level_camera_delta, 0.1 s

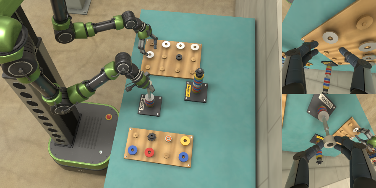R -42 1372 816, 27 89 36, -58 -15 80, 22, tips 0 -19 145, 12 20 146, -12 19 146. L -37 1547 1144, 23 88 -43, 75 12 65, 55, tips 0 36 145, 12 -36 147, -12 -36 146. Base. Camera 1604, -5 87 48, 100 6 0

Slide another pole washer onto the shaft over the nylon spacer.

R500528500500500500485t500513496i500487495m500490497 L500500500500500500501t500501500i500499500m500499500 B500500500
